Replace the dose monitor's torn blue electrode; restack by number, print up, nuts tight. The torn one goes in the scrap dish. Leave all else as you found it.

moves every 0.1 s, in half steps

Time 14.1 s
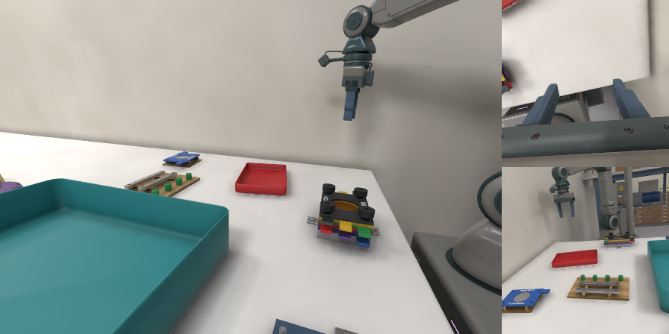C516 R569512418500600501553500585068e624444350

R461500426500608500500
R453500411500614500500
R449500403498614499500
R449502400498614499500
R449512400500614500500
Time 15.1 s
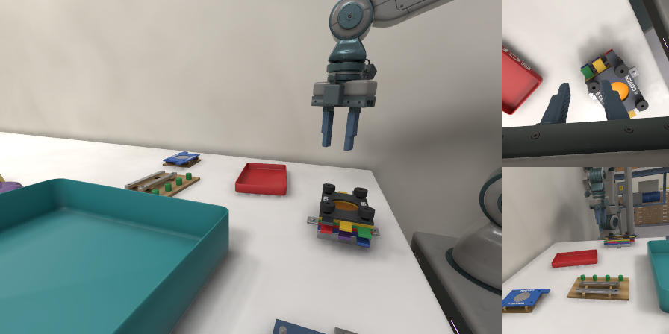C516 R546526372501600500560500420038e624444342

R476560455500590503500
R485538471500562503500
R493518486499532502500
R498506496500512500500
R500500500
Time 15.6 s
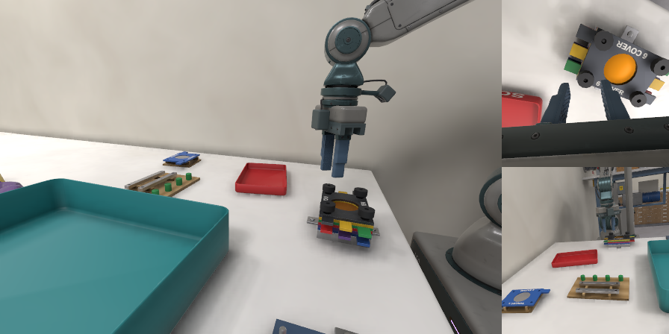C516 R542535366500600500516500401038e621444345

hold
hold
R497518500
R498536499
R498548499
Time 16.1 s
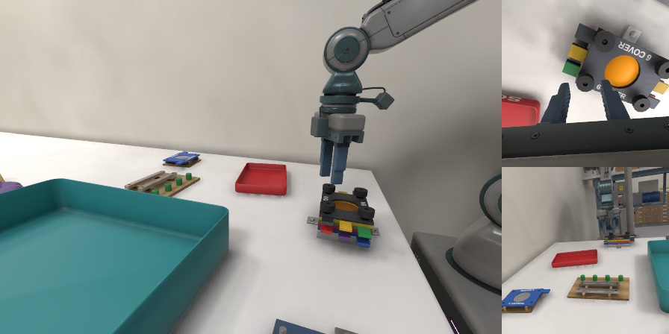C516 R542540365500600500516500401038e620444346

R498544499
R500528500
hold
hold
R500500500
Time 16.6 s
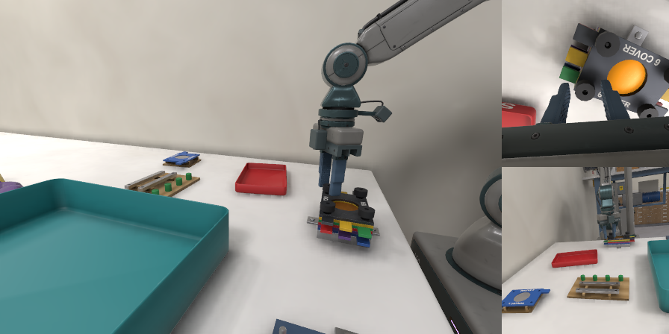C516 R542544365500600500516500401038e617444349

hold
R500500500500500500472
hold
hold
hold
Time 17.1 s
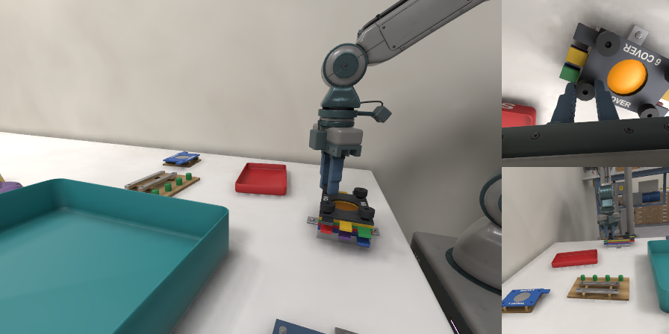C516 R541545365500600500516500401023e617444349

R500500500500486500500
R500500500500462500500
R500500500500432500500
R500500500497406500500
R500500500497392500500
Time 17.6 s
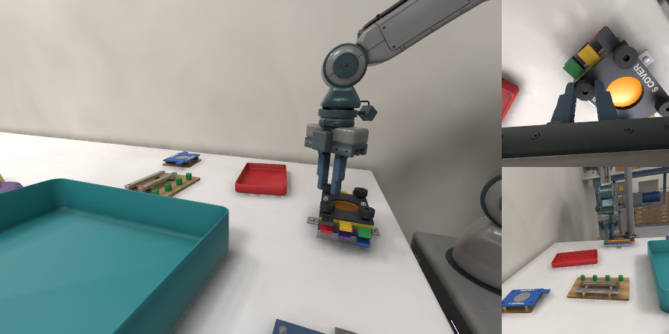C516 R541545365500600500562500422023e617444349

R500498500498386499500
R500498500500386500500
R500498500500384500500
R500498500500384500500
R500498500499386502500
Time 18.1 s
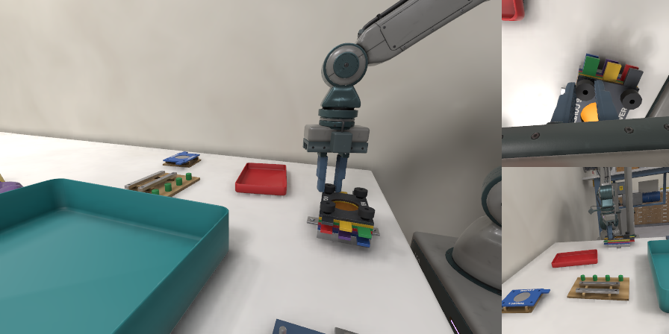C516 R541544365500600500600500509023e617444349

R500498500497386500504
R500498500498386499500
R500498500500384500500
R500498500499384502500
R500498500499386502500
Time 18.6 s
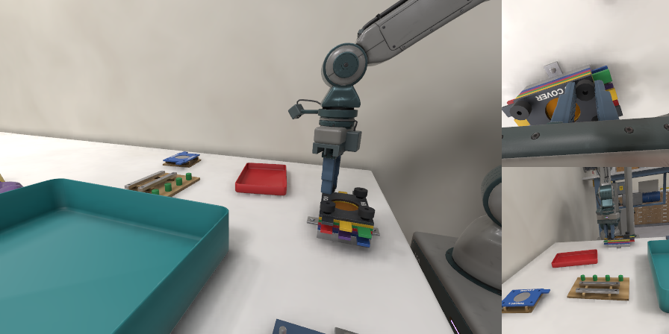C516 R542544365500600500547500589023e617444349

R500498500500386500500
R500498500500386500500
R500498500500384500500
R500498500499384502500
R500498500499384502500
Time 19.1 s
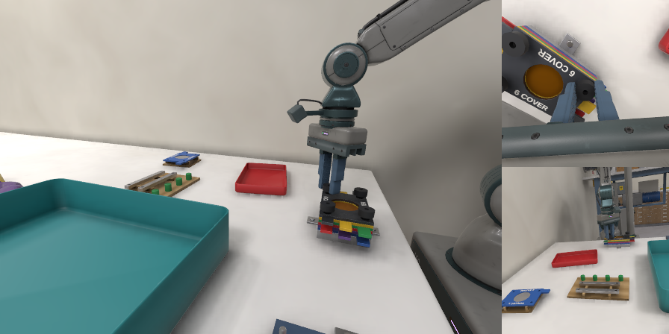C516 R542544365500600500451500587023e618444349

R500498500500386500500
R500498500500386500500
R500498500500386500500
R500498500498384499500
R500498500498384499500
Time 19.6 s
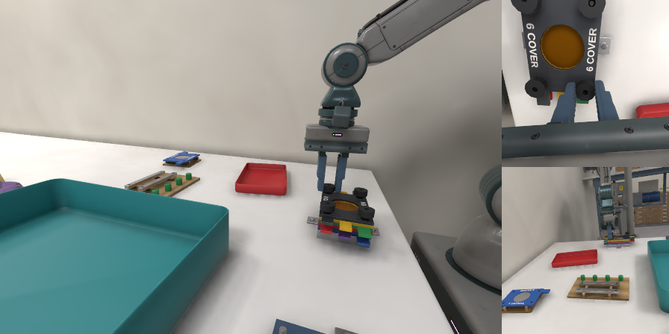C516 R541544365500600500400500507023e617444349

R500498500500386500500
R500498500499386502500
R500498500499386502500
R500498500499394502500
R500498500497412500500
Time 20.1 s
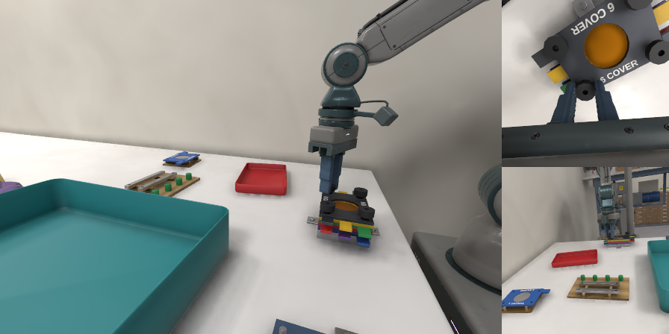C516 R541544365500600500436500423022e618444349

R500498500498440499500
R500498500500472500500
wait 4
R500498500500500500500
hold
hold
R500496500500526500510
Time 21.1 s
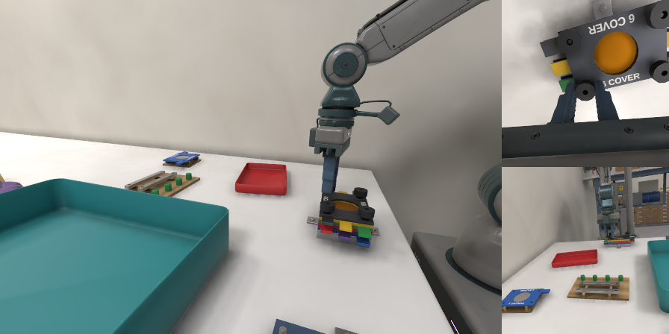C516 R541544365500600500452500412022e617444350

R500496500500554500500
R500498500500584500500
R500500500500602500500
R500500500501612498500
R501500498501614498500
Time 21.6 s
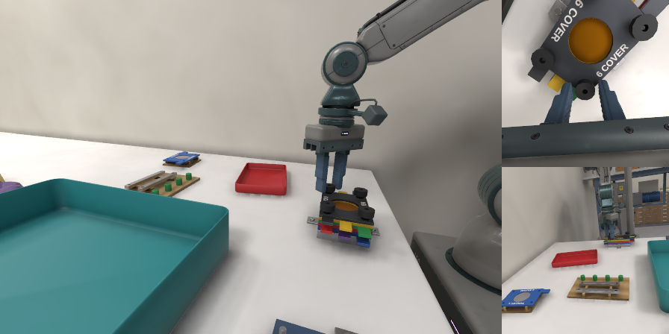C516 R541544365500600500406500465032e618444349

R500500500501614498500
R500500500500614500500
R500500500500614500500
R500500500500614500500
R500500500501616498500
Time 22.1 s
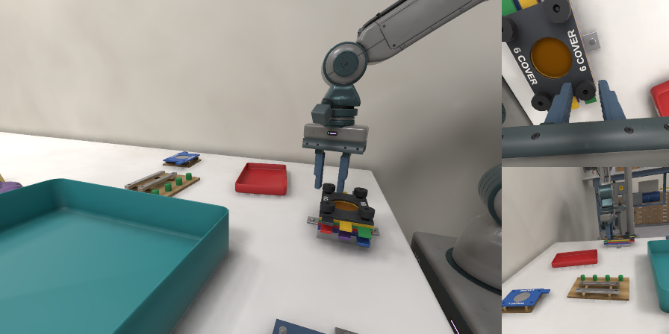C516 R541544365500600500414500551032e618444349

R500500500501616498500
R500500500501614498500
R500500500500614500500
R500500500500614500500
R500500500501614498500
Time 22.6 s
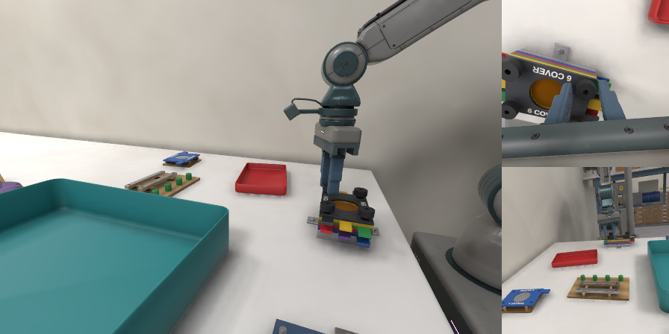C516 R541544365500600500505500600032e618444349

R500500500501614498500
R500500500501616498500
R502500501502616501500
R500500500502614501500
R500500500500614500500
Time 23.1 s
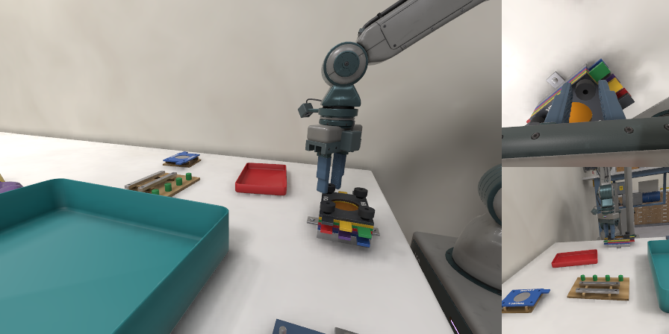C516 R542544365500600500586500550032e618444349

R500500500500614500500
R500500500500616500500
R500498500501614498500
R500500500501614498500
R499500502500614500500
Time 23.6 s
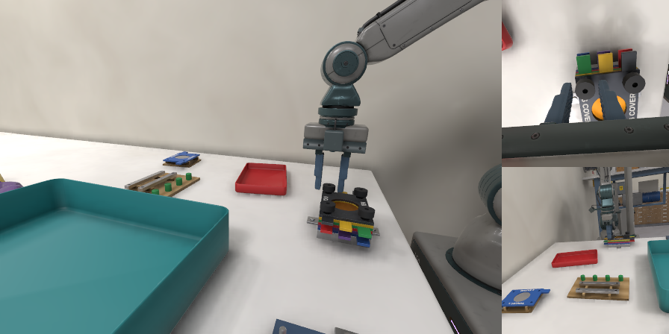C516 R541544365500600500590500455032e617444349

R500500500500616500500
R502500501500612500500
R500500500501596498500
R500500500502570501484
R500500500500518500500
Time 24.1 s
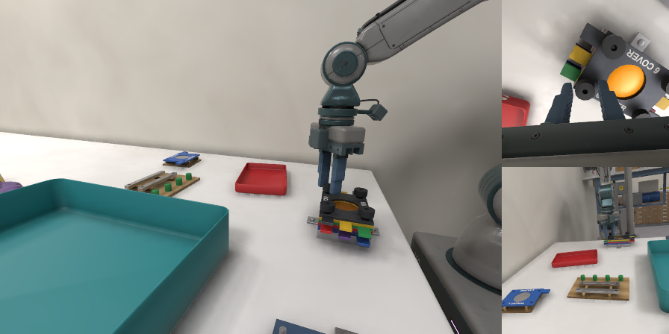C516 R541544365500600500525500403023e618444349

R501500498500466500500
R501500498500420500500
R501500498500396500500
R500500500500386500500
R501500498500384500500
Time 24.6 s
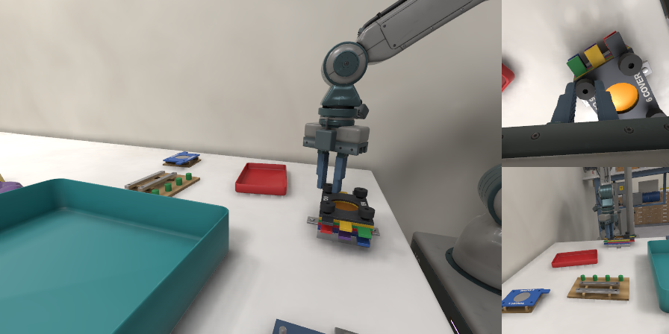C516 R541544365500600500577500436022e618444349

R500500500497386500500
R500500500497386500500
R500500500498386499500
R500500500500384500500
R500500500499384502500
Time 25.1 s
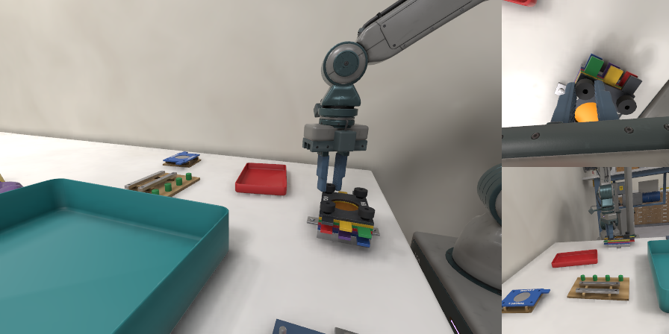C516 R542544365500600500596500529022e618444349

R500500500499384502500
R500500500499386502500
R500500500499386502500
R500498500497386500500
R500498500497386500500
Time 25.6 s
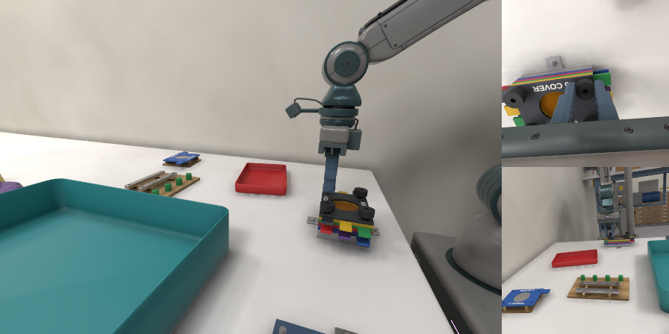C516 R542544365500600500528500596022e618444349

R498498499497386500500
R498498499499384502500
R498498499499384502500
R498498499500384500500
R498498499498386499500
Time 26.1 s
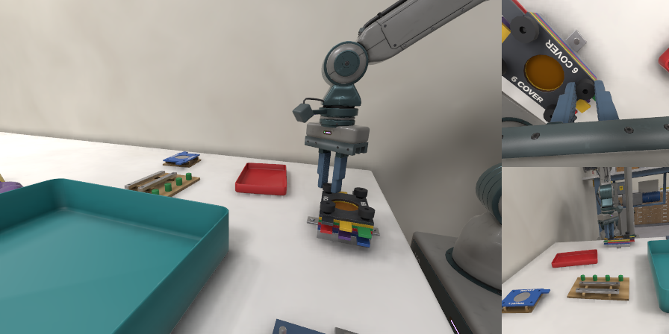C516 R542544366500600500435500576022e618444350

R500498497497386500500
R500498497497386500500
R500498497497384500500
R500498497499384502500
R500498497499384502500
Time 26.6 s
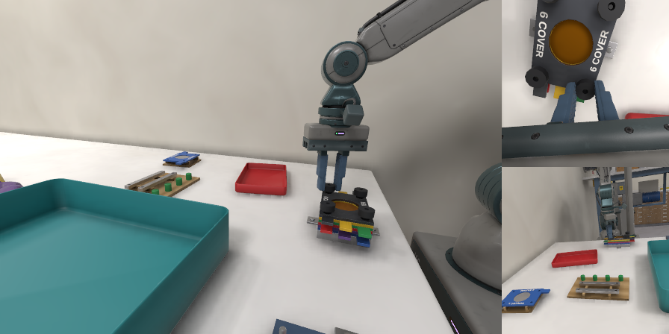C516 R541544366500600500401500487022e618444350

R500498497499386502500
R500498497497388500500
R500498497497404500500
R500498497497424500500
R500498497499456502500
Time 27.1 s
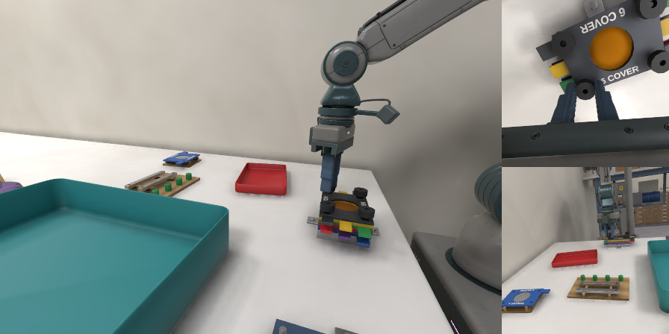C516 R541544366500600500446500416022e618444350

hold
hold
R501498498
hold
R501498498498516499510
R501498498498540499500
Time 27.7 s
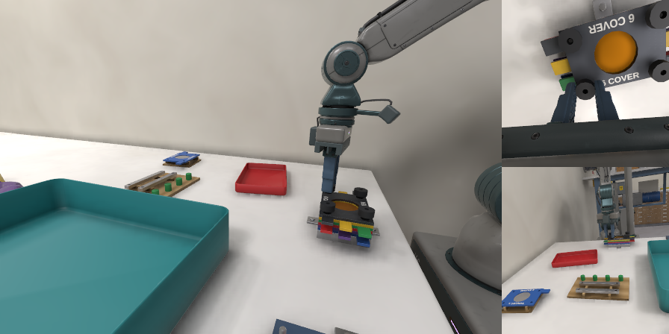C516 R541544365500600500450500413030e618444350

R500500500500568500500
R500500500500594500500
R500500500500608500500
R500500500501614498500
R500500500501614498500
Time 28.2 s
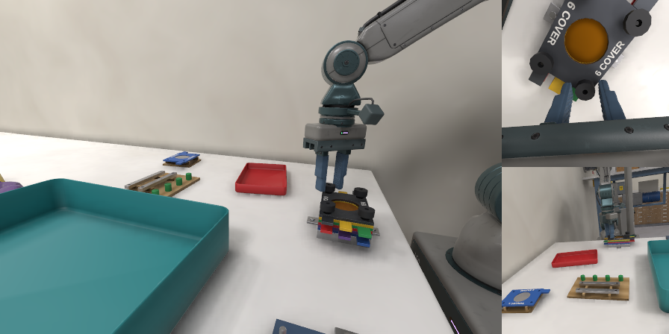C516 R542544365500600500403500474032e618444350

R500500500501616498500
R500500500500616500500
R500500500500614500500
R500500500500614500500
R500500500501614498500
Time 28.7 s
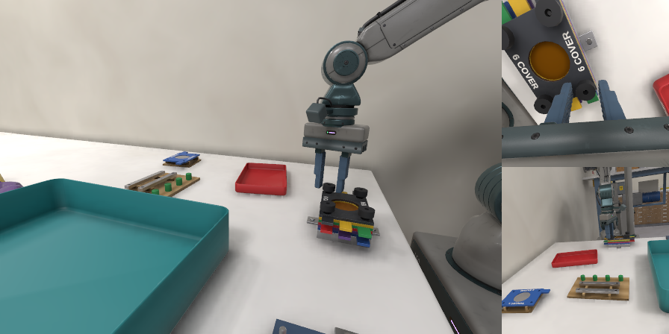C516 R541544365500600499425500567032e618444350

R500500500501614498500
R500500500501614498500
R502500501500616500500
R502500501500616500500
R500500500501616498500
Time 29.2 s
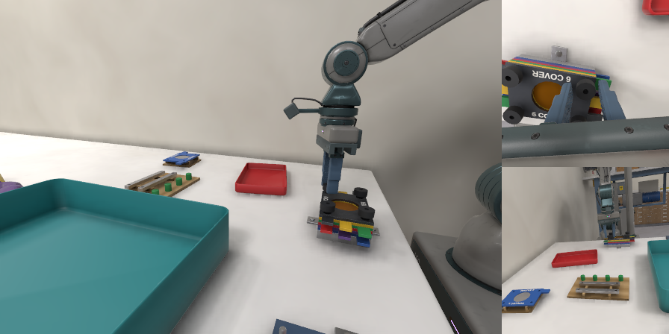C516 R542544365500600500515501599032e618444350

R500500500501614498500
R498500499501614498500
R500498500502614501500
R500500500502614501500
R500500500500614500500
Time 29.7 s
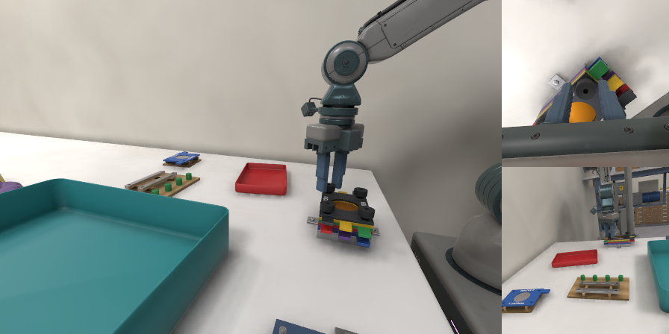C516 R542544365500600500591500542032e618444350

R500500500500614500500
R500500500500614500500
R500500500500616500500
R500500500500616500500
R499500502501616498500
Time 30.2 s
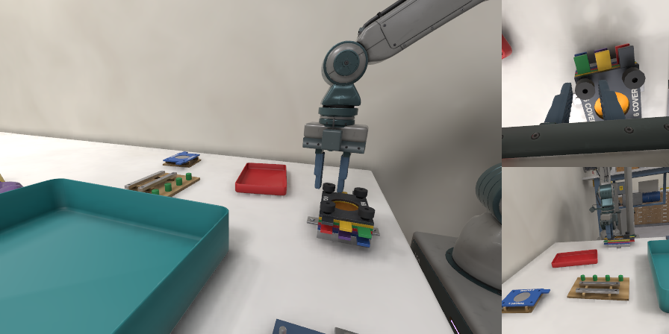C516 R541544365500600500584500446032e618444350

R502500501501614498500
R500500500500604500500
R500500500500586500500
R500498500500546500484
R500500500500492500500
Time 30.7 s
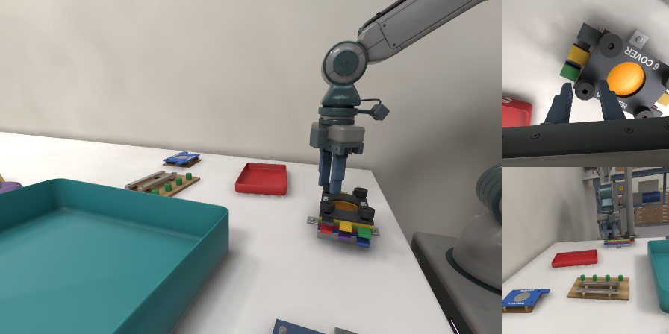C516 R541544365500600500523500403025e618444350

R500500500500440500500
R500500500500406500500
R500500500500390500500
R501500498499386502500
R501500498499386502500
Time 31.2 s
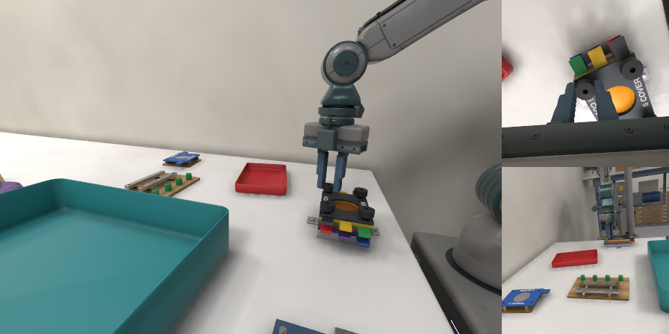C516 R541544365500600500583500444022e618444350

R500500500499384502500
R500500500500384500500
R500498500500386500500
R500498500498386499500
R500498500497386500500
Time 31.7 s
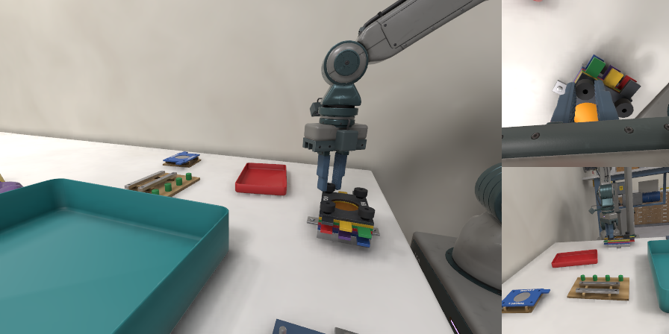C516 R542544365500600500592500538022e618444350

R500498500497384500500
R500498500500384500500
R500498500500386500500
R500498500499386502500
R500498500499386502500
